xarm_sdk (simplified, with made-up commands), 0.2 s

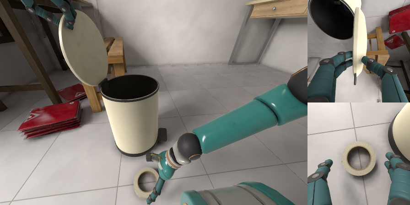R 394 -43 68, 12 49 -87, 98 -19 3, 126, tips 0 -73 145, 12 72 147, -12 72 146. L 622 161 567, 59 -22 -78, 27 96 -7, 16, tips 0 14 143, 12 -19 146, -12 -18 146. Camera 187 -17 560, 81 -15 -56, -19 -98 0
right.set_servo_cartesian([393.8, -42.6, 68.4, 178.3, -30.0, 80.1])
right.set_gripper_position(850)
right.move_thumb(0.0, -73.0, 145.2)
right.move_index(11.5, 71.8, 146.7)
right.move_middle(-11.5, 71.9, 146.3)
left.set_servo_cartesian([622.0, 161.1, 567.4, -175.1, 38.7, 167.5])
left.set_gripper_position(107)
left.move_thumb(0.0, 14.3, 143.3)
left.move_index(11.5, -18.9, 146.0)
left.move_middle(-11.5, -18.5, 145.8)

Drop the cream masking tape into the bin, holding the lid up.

right.set_servo_cartesian([394.7, -37.8, 48.3, 178.8, -29.5, 79.3])
right.move_thumb(0.0, -72.9, 145.2)
right.move_index(11.5, 71.8, 146.8)
right.move_middle(-11.5, 71.8, 146.4)
left.set_servo_cartesian([622.1, 162.0, 567.4, -174.9, 38.7, 167.6])
left.set_gripper_position(6)
left.move_thumb(0.0, -4.9, 134.2)
left.move_index(11.5, 2.0, 137.1)
left.move_middle(-11.5, 3.4, 135.9)
